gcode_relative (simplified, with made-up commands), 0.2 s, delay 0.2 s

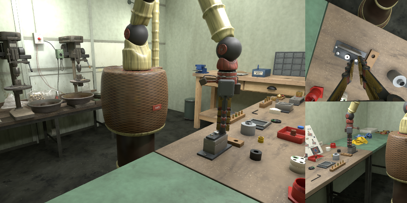R 596 -24 907, 1 0 -100, -50 86 0, 14. Base. Camera 963 -682 1174, -74 63 -23, 65 76 -1

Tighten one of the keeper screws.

G91 G1 X-2.4 Y1.0 Z0.4 A-0.4 B-0.2 C25.2 S13.6
